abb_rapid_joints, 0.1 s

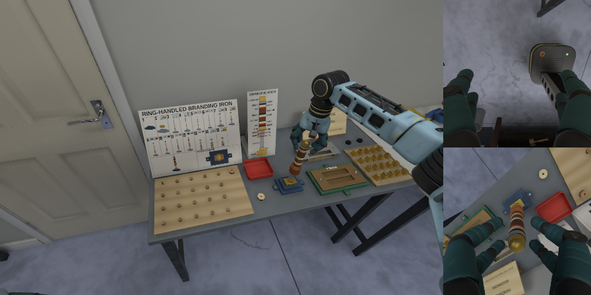R joints 72 54 -70 70 78 -92 -40, 552 -396 1045, 0 -1 -100, 59 81 0, 36, tips 19 -26 131, 19 26 131, -19 26 131, -19 -26 131. L joints 85 114 -106 143 -105 77 -59, 251 370 1009, 0 0 -100, 0 -100 0, 112, tips 19 66 131, 19 -66 131, -19 -66 131, -19 66 131. Torso joints 820. Base. Head -12 45. Camera 132 -17 1523, 69 -15 -71, -21 -98 0
T_ROB_R: MoveAbsJ [72.3,53.8,-69.6,69.8,77.9,-91.8,-40.0], vmax, fine, tool0;
T_ROB_R: g_MoveTo 35.7;
T_ROB_R: Set_thumb [18.6,-26.1,131.3];
T_ROB_R: Set_index [18.6,25.8,131.3];
T_ROB_R: Set_middle [-18.6,25.6,131.3];
T_ROB_R: Set_ring [-18.6,-25.9,130.9];
T_ROB_L: MoveAbsJ [85.1,114.0,-105.6,143.5,-105.1,76.5,-59.1], vmax, fine, tool0;
T_ROB_L: g_MoveTo 111.7;
T_ROB_L: Set_thumb [18.6,66.1,131.0];
T_ROB_L: Set_index [18.6,-66.1,131.0];
T_ROB_L: Set_middle [-18.6,-66.1,131.0];
T_ROB_L: Set_ring [-18.6,66.1,131.0];
Set_torso [819.9];
Set_base [0.0,0.0,0.0];
Set_head [-11.9,44.9];

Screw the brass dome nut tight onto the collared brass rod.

T_ROB_R: MoveAbsJ [74.0,55.1,-72.4,69.3,79.8,-91.1,-74.7], vmax, fine, tool0;
T_ROB_R: g_MoveTo 35.4;
T_ROB_R: Set_thumb [18.6,-26.0,131.3];
T_ROB_R: Set_index [18.6,25.6,131.3];
T_ROB_R: Set_middle [-18.6,25.5,131.3];
T_ROB_R: Set_ring [-18.6,-25.7,130.9];
